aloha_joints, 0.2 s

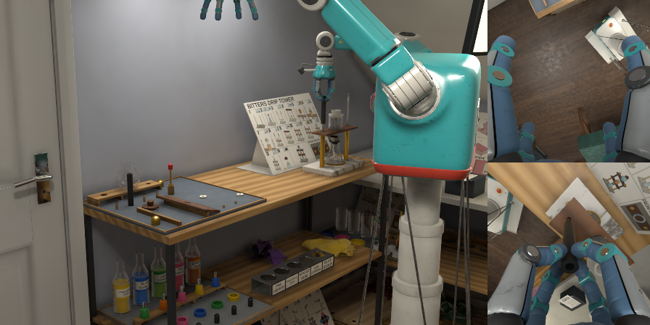R joints 66 93 -60 91 -80 93 -54, 426 -526 1151, 0 -1 -100, -35 -94 1, 11, tips 0 -11 123, 13 0 123, 0 13 123, -12 0 123. L joints 139 33 -142 28 -21 115 -79, 503 240 1465, 0 0 -100, 0 -100 0, 126, tips 0 73 123, 73 0 123, 0 -73 123, -73 0 123. Torso joints 560. Base. Camera -138 1841 1493, 34 -91 -24, -94 -35 0
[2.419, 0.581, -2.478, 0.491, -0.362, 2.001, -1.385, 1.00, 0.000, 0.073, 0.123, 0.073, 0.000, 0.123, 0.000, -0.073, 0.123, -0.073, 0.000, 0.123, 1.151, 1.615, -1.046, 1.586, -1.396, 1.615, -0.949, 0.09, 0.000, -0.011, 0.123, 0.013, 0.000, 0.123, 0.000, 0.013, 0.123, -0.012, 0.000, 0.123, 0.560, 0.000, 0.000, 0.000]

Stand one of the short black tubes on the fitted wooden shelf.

[2.420, 0.582, -2.478, 0.494, -0.362, 1.999, -1.384, 1.00, 0.000, 0.073, 0.123, 0.073, 0.000, 0.123, 0.000, -0.073, 0.123, -0.073, 0.000, 0.123, 1.106, 1.610, -1.059, 1.602, -1.410, 1.557, -0.945, 0.00, 0.000, 0.000, 0.116, -0.004, -0.002, 0.113, 0.002, -0.005, 0.113, 0.004, -0.002, 0.113, 0.560, 0.000, 0.000, 0.000]
